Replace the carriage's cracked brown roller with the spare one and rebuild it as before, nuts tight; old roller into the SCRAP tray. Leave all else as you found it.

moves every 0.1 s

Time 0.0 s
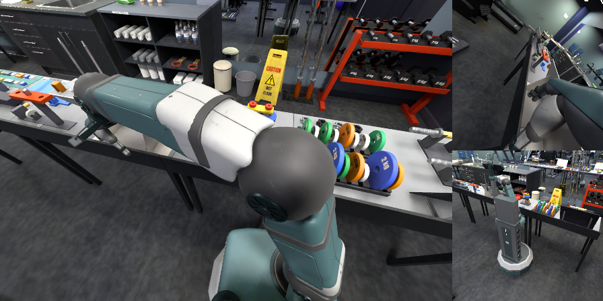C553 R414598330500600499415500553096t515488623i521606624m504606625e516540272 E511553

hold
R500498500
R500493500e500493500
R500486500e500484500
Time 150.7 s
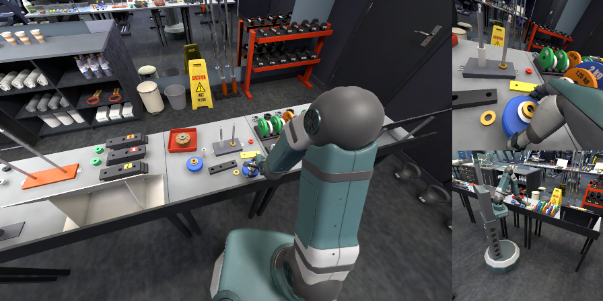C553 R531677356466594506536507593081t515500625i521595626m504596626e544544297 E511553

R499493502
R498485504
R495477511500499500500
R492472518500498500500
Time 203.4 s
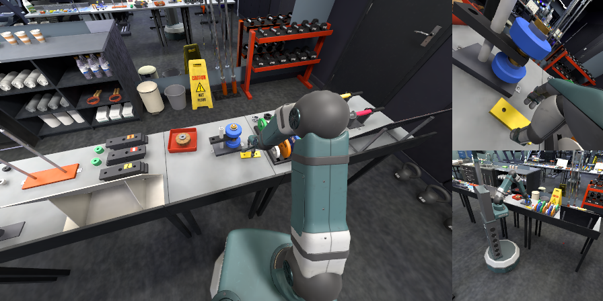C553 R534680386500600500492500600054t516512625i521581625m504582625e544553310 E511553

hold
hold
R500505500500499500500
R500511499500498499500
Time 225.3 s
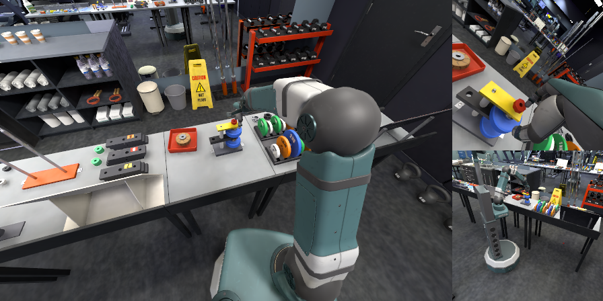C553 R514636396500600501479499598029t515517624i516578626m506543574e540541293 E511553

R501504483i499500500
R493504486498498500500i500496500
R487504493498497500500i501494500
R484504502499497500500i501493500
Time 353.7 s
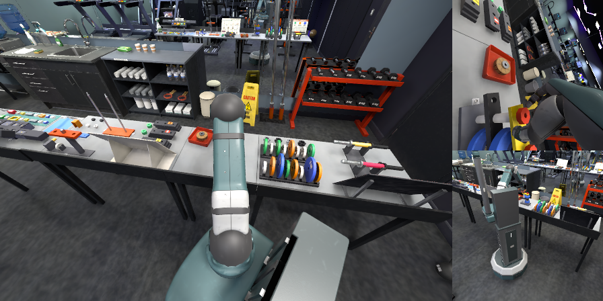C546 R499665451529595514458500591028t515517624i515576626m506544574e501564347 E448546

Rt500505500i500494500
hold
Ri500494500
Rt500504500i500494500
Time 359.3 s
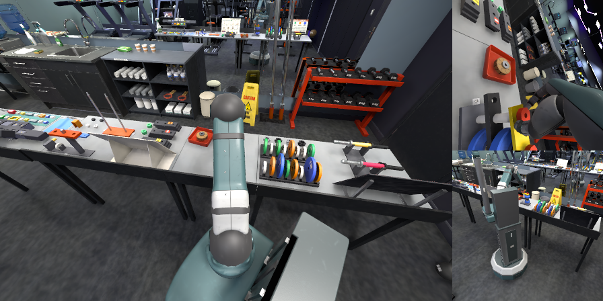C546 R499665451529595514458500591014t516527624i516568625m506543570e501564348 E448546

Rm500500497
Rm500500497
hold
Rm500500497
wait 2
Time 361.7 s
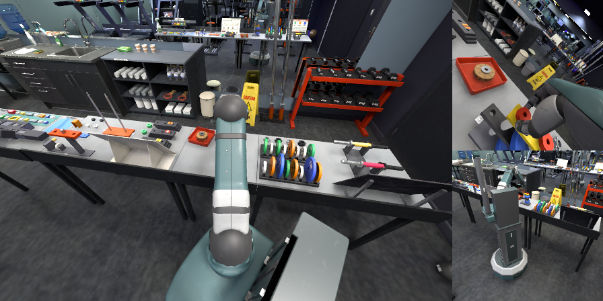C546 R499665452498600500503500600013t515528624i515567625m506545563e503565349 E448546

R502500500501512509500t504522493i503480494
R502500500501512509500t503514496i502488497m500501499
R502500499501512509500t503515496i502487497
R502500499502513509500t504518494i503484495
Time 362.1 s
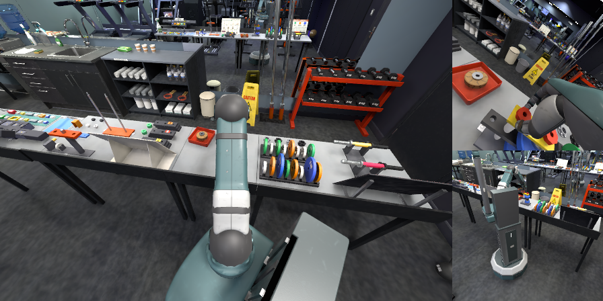C546 R499665452485599503521500598013t515528624i515567625m506545562e504564348 E448546

R502500499503513509500t504521493i503480493
R502500499503512509500t505524492i503477492
Rt506527490i503475490
R501500500501503502500t507530488i505472489
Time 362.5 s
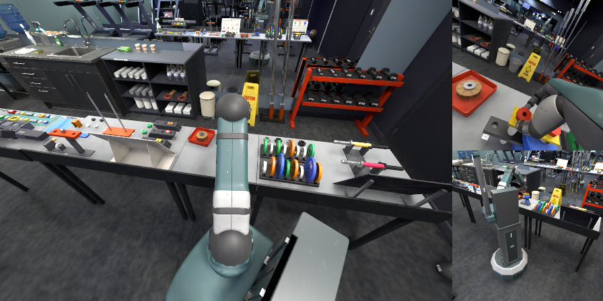C546 R500665452475596509535500594012t514529624i515567625m506546562e505564347 E448546

hold
R500500500500500500500
R498499501500500500500t509528489i495472487
R499499501502505504500
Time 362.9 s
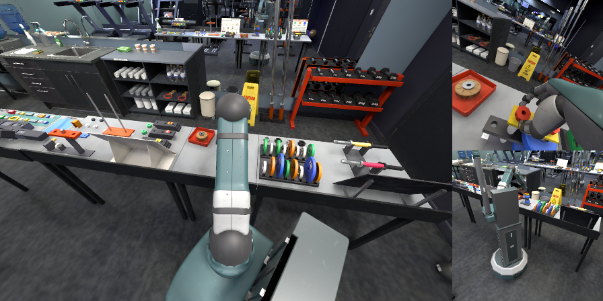C546 R500666451474596509536501593009t510531623i523566625m506546562e505563347 E448546

R501500500504510508500t514527489
R503501498505512510500i505474490
R502501498506512511500
R502501497507513511500
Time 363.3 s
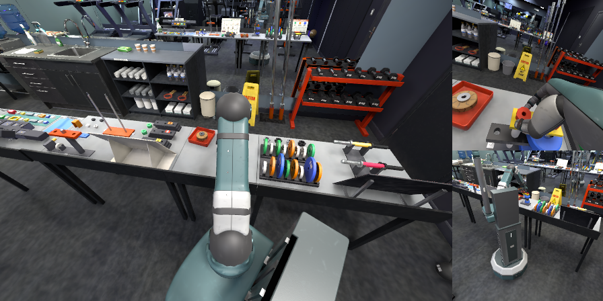C546 R500666451464591521551500586012t517529624i516566625m506545562e505563347 E448546

R502501498508512512500t506529488i504473489
R501501498507510510500
R500500499506507508500
R500500500506506507500i499471488
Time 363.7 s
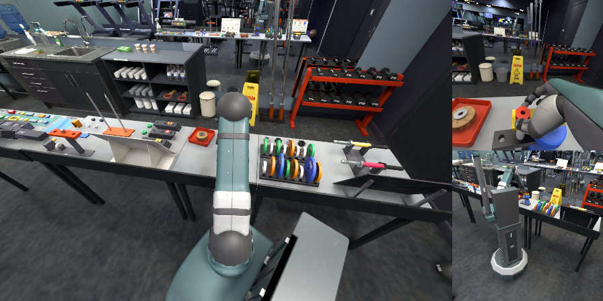C546 R500666451456582536563500578012t517529624i522566625m506545562e505562346 E448546

R500499500506506506500
R500500500504504504500
Rt509529489i505473490
R501500499
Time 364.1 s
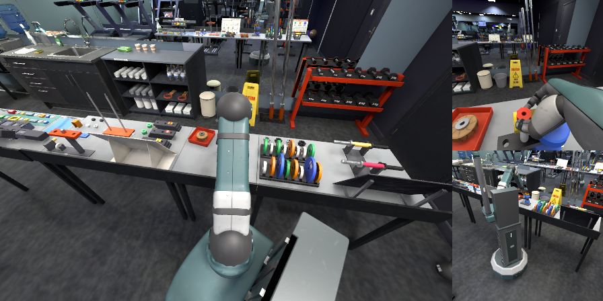C546 R500666451453577543567500574012t515529624i515567625m506545562e505562346 E448546

R502500499
R501499500499500500500t506522493i502478493
R500498501498498498500t501508498i499493498
R500497501496496496500t499499500i499501500
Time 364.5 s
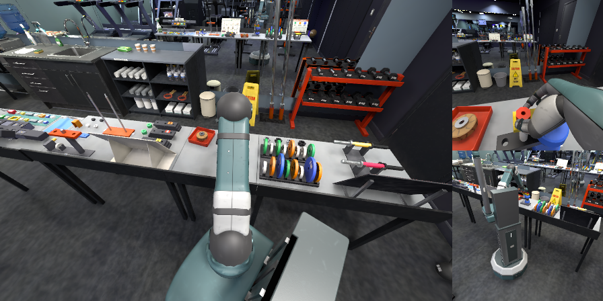C546 R500666451454578541566500575013t516529624i517567625m506545562e505562346 E448546

R500497501495495494500t500497500i500503500
R500497502494494493500t500496500i500505500
R500498501494493493500t500489500i499510500m500499505
R499499501495493493500i499506500m500499506
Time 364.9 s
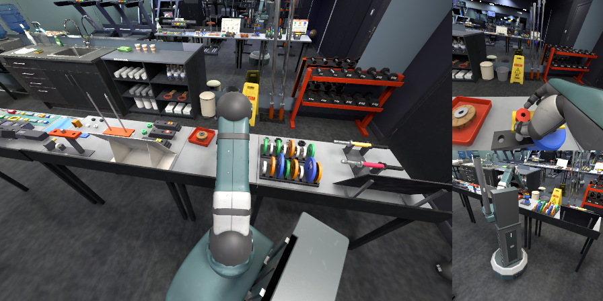C546 R500665451458586531559500581021t515523624i516574626m506545563e505562346 E448546

R499499501497496496500t500494500m500500506
Rm500500506
Rm500499505
Rm500499504
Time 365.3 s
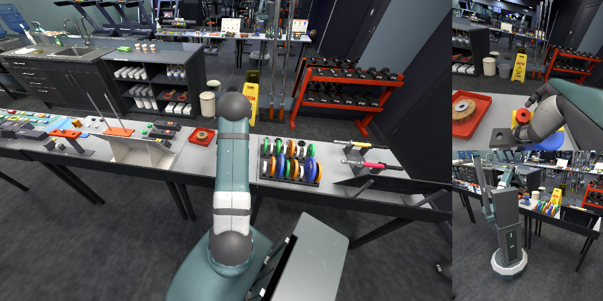C546 R500665451460588527556500583029t515517624i515577625m506544572e505562346 E448546

R500500500500499499500
R499501501497494495500
R499502502494489490500m500500501
R499501502493487488500
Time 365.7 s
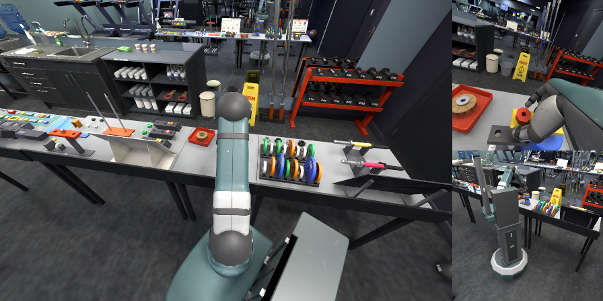C546 R500666452465592520549500587028t515517624i515577625m506544574e505563347 E448546

R498499502494487489500
R498499501495487489500
R498499501496486489500
R498499501497486490500
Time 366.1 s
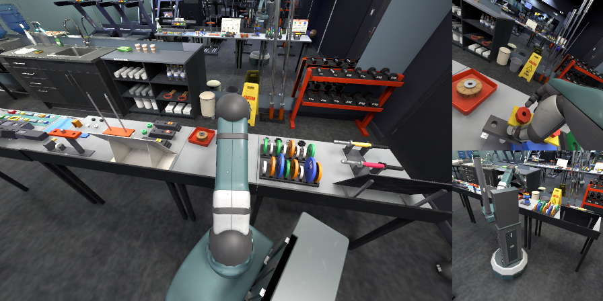C546 R500665452478597507531500595028t515517624i515577625m506544574e504564348 E448546

R498499501498487490500
R498500501498487490500
R498500501498487490500
R498500500499487491500
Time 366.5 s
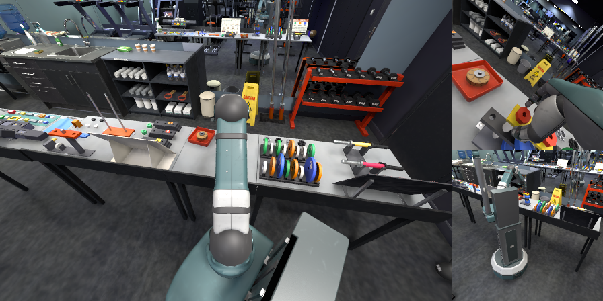C546 R500666452492600501511500599028t515517624i515577625m506544574e504565348 E448546

R498499500500487491500
R498499500500486490500
R498500500500487491500
R498501500500492495500
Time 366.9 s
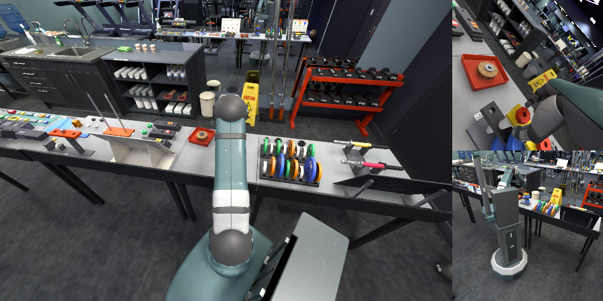C546 R499665452506600500492500600028t515517624i515577625m506544574e503565349 E448546

R499500500
hold
Rt500505500i500495500
R500500500500500500500
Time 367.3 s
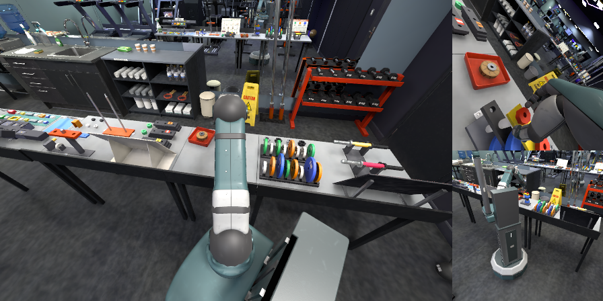C546 R499665452507600501489500599025t515519624i515574625m506544574e503565349 E448546

Rt500505500i500495500
Rt500504500i500495500
Rt500504500i500495500
Rt500504500i500495500
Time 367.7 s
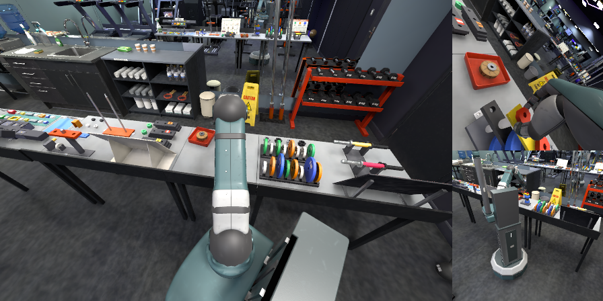C546 R499665452507600501489500599017t516524624i516568626m506544574e503565349 E448546

Rt500504500i500495500
Rt500504500i499500500
Rt500504499i500494498
Rt501515496i502482495m500500497
Rt502526491i505472490
Rt503529489i506470488m500500497
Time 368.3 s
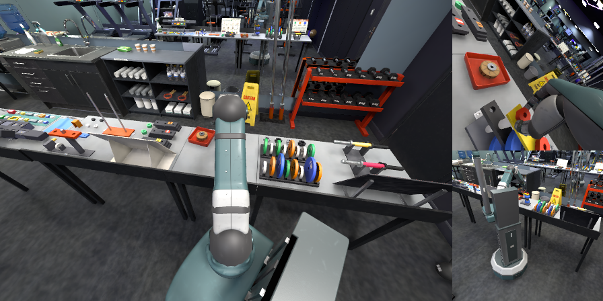C546 R499665452507600501489500599012t516527624i517565626m507544572e503565349 E448546

R500500499t503530489i504470487m500500497
Rm500500497
Ri506470487m500500497
Rm500500497
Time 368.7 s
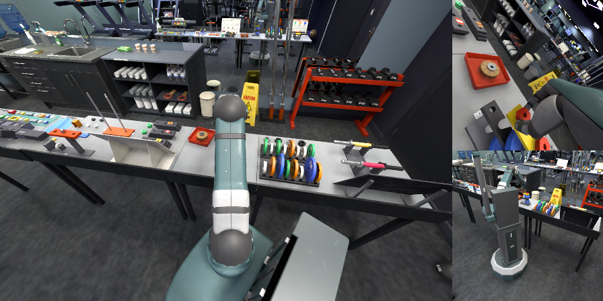C546 R499665452507600501489500599012t515528624i515565625m507544568e503565349 E448546

hold
R501500499500501501500m500500497
R501500499500506504500
R502500499500511508500m500500497
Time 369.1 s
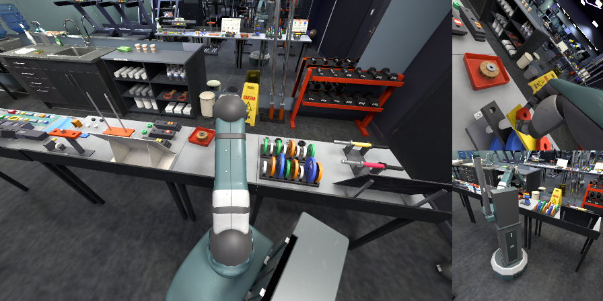C546 R499665452505600500493500600012t515528624i515565625m507544565e503565349 E448546

R503500499500514510500
R503500499500515510500
R504500499501515510500m500501499
R505500499502515511500
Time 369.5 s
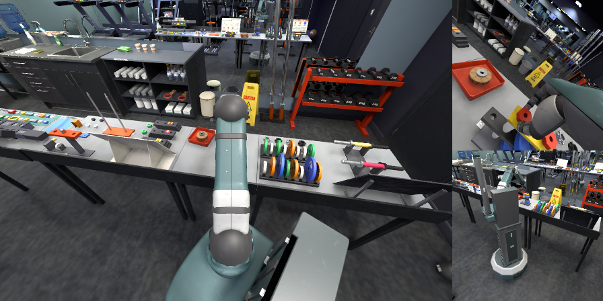C546 R499665452491600501513500599011t511528624i515565625m507544563e504565348 E448546

R505500498502515511500
R505500498502514510500t510529489
R505500498501509507500
hold
